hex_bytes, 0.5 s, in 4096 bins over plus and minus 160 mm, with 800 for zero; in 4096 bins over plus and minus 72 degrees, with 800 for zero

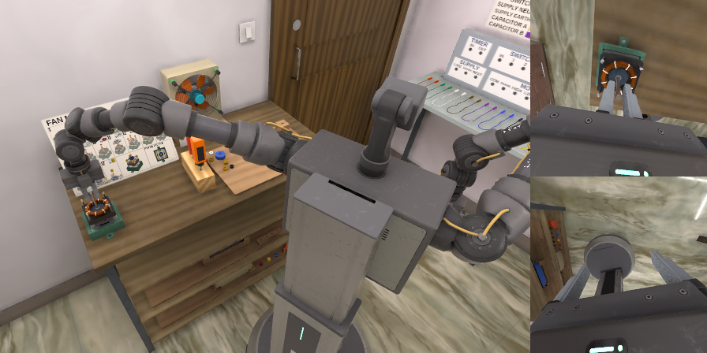R 580 848 727, 0 100 0, 81 0 -58, 110. L -547 802 767, -1 100 0, 84 1 54, 16. Base. Camera 1762, 2 67 74, 100 -2 0

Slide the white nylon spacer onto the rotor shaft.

8008008008008008000008CBA1259C7FB8047FADBC800800800
